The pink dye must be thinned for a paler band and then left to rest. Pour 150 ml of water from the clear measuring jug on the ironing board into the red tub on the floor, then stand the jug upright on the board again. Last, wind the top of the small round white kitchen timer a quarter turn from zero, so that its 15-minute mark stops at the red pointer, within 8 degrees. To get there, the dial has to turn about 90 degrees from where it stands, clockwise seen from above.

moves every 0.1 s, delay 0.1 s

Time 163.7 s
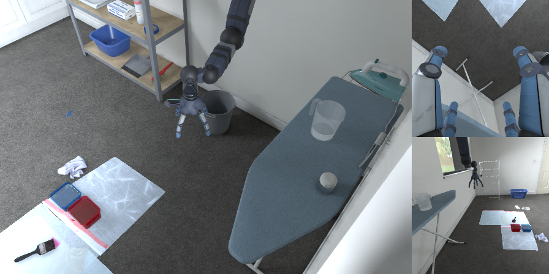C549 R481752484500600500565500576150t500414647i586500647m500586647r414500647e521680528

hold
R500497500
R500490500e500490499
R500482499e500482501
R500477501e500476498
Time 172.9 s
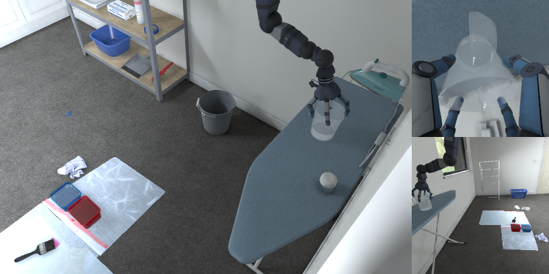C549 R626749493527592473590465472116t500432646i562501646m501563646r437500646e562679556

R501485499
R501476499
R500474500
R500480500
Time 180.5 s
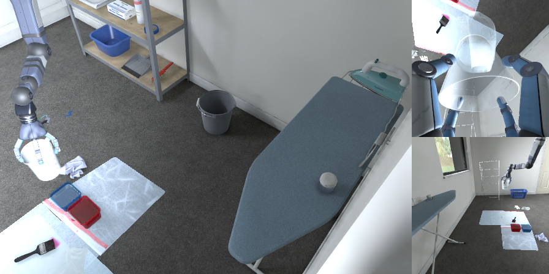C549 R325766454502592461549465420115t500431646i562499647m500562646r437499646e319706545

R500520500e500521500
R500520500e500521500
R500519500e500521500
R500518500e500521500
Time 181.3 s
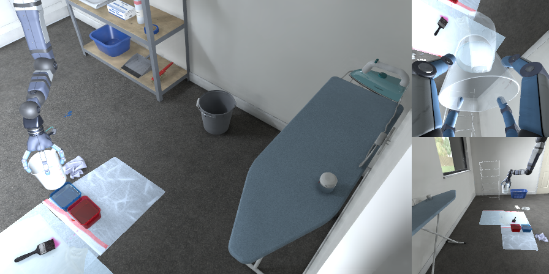C549 R325784454502592461549465420115t500431646i562499647m500562646r437499646e319724545

R500519499i444492483r555501485e500521500
R500520500e500521500
R500520500e500521500
R500520500e500521500
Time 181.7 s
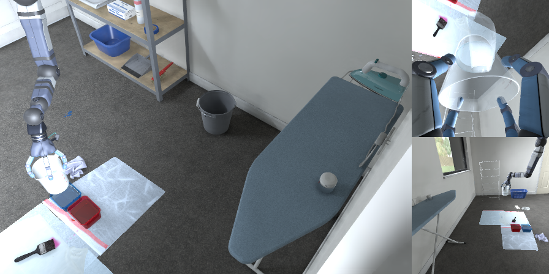C549 R325794453502592461549465420115t500431646i562499646m500562646r437499646e319734545

R500518499e500521500
R500519500e500521500
R500520500e500521500
R500521500e500521500
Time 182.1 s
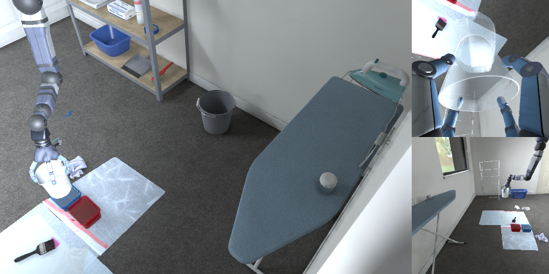C549 R325803453502592461549465420115t500431646i562499646m500562646r437499646e319743545

R500520500e500521500
R500519500e500521500
R500518500e500521500
R500517500e500521500
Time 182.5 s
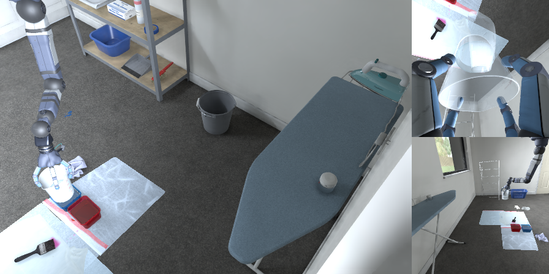C549 R325813454502592461549465420115t500431646i562499646m500562646r437499646e319754545

R500514500e500521500
R500510500e500516500
R500506500e500508500
R500502499e500502500
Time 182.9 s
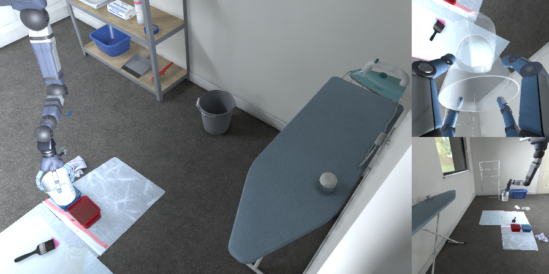C549 R325819454502592461549465420115t500431646i562499646m500562646r437499646e319761545

hold
hold
hold
R500500500
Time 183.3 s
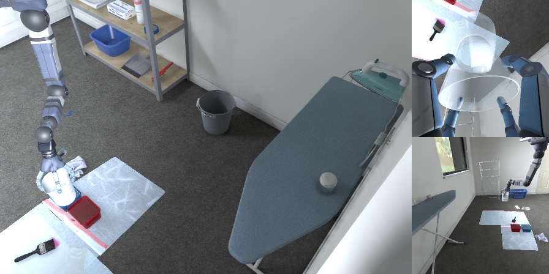C549 R325820454502592461549465420115t500431646i562499646m500562646r437499646e319761545

R500504500e500505500
R500508500e500510500
R500511500t501543495i444492483m496449487e500514500
R500514499e500516500
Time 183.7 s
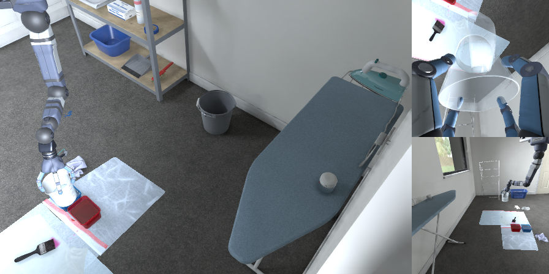C549 R325822454502592461549465420115t500431646i562499646m500562646r437499646e319763545

R500518500e500519500
R500521500e500520500
R500524500e500520500
R500523499e500520500
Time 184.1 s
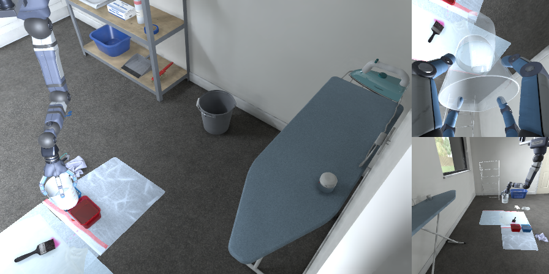C549 R325830454502592461549465420115t500430646i562499646m500562646r437498646e319771545

R500520500e500521500
R500519500e500521500
R500520500e500521500
R500520500e500521500
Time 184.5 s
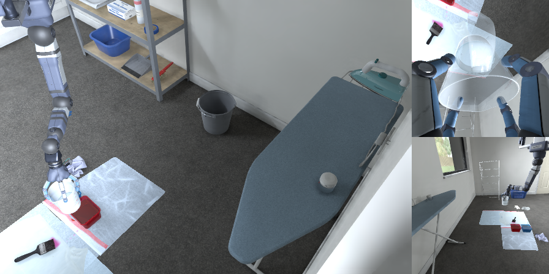C549 R325840454502592461549465420115t500430646i562499646m500562646r437498646e319780545

R500519500e500521500
R500518500e500521500
R500519500e500521500
R500519499e500521500
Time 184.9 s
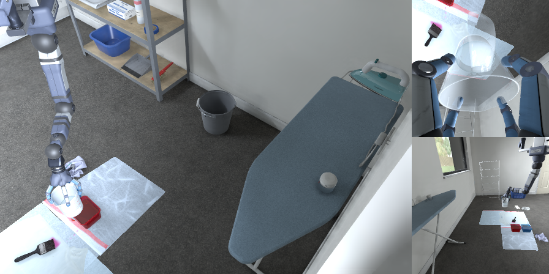C549 R325849454502592461549465420115t500430646i562499646m500562646r437498646e319789545

R500520500e500521500
R500519500e500521500
R500520500e500521500
R500520499e500521500
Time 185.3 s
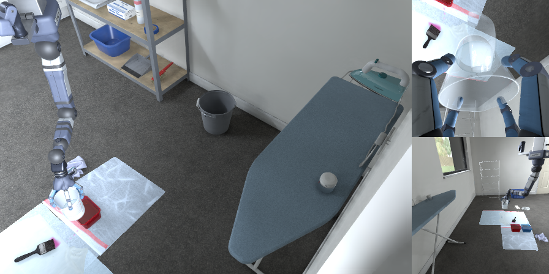C549 R325859454502592461549465420115t500430646i562499646m500562646r437498646e319799545

R500520499e500521500
R500519500e500521500
R500520500e500521500
R500521500e500521500
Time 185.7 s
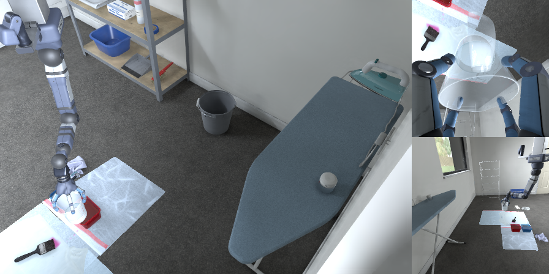C549 R325868454502592461549465420115t500430646i562499646m500562646r437498646e319808545

R500519500e500521500
R500518500e500521500
R500519500e500521500
R500521500e500521500
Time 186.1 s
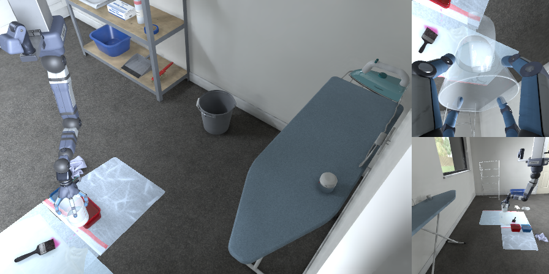C549 R325877454502592461549465420115t500430646i562499646m500562646r437498646e319817545

R500520499e500521500
R500519499e500521500
R500518499e500521500
R500519500i444491482m496450488e500521500
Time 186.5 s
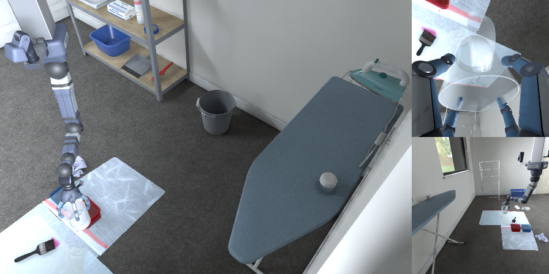C549 R325887454502592461549465420115t500430646i562499646m500562646r437498646e319826545

R500520500e500521500
R500520500e500521500
R500518500e500521500
R500514500e500521500
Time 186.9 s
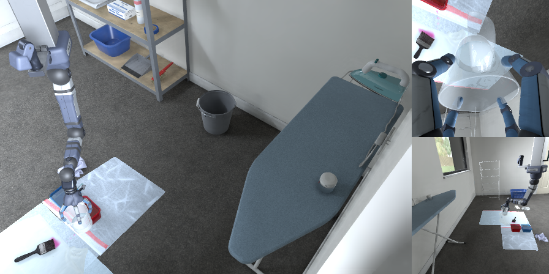C549 R325896454502592461549465420115t500430646i562498646m500562646r437498646e319836545

R500511500e500517500
R500507500e500511500
R500503499e500505500
hold
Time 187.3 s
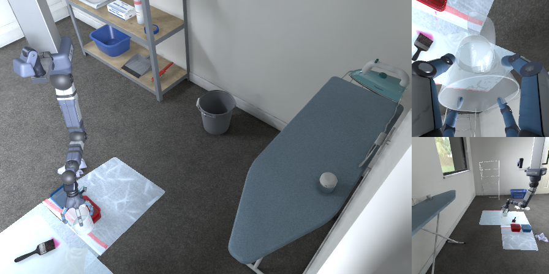C549 R325901454502592461549465420115t500430646i562498646m500562646r437498646e319843545

hold
hold
R498501501500505498500
R495504501499511496500
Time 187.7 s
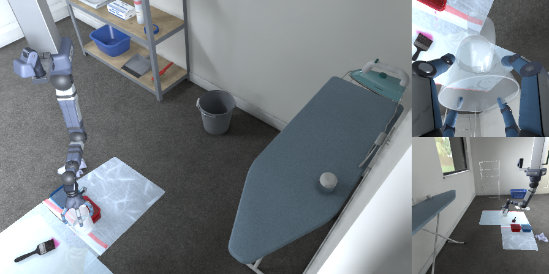C549 R325902454502592461548465420115t500430646i562498646m500562646r437498646e319843545

R492509503499518493500
R489514505499526490500
R487517507499530488500
R487517508498531488500
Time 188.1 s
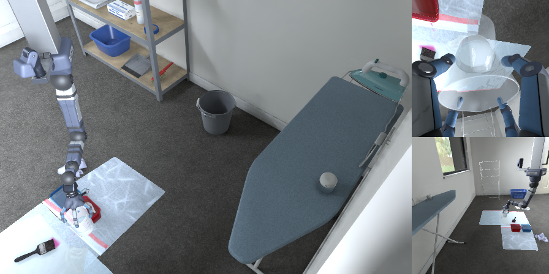C549 R322906455501591459522460411115t500430646i562498646m500562646r437498646e318844547

R487516508498531487500
R487517508498532487500
R487516508497532487500
R488516510497531486500
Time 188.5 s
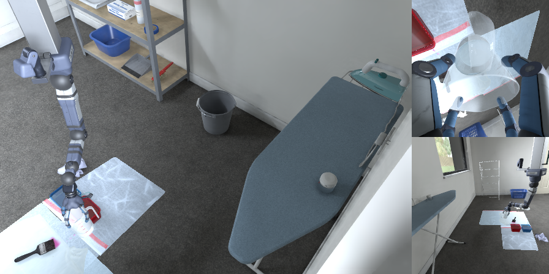C549 R316914458498590457470458414115t500430646i562498646m500562646r437498646e318845551

R488516512497531486500
R488515511497531486500
R488515511497531486500t501544495m495451489r554501486
R489514512496531486500
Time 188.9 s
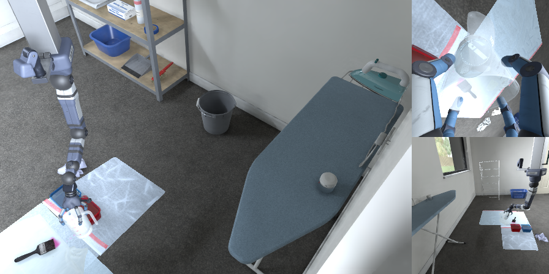C549 R311921463496589454427466441115t500430646i562498646m500562646r437498646e317846555

R489514514496531485500
R489515515496530485500
R490514514495530485500
R490513514495530485500
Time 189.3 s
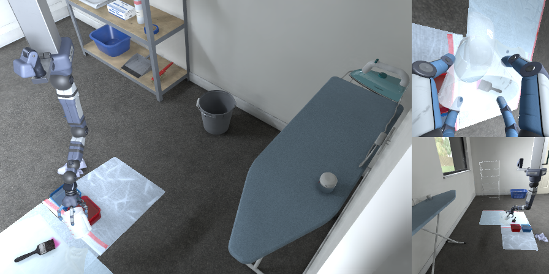C549 R306928469493587452403483484115t500430646i562498646m500561647r437498646e317846560

R491513516495530485500
R491512516495530485500
R493511516495527486500t501545494
R494509513495524488500
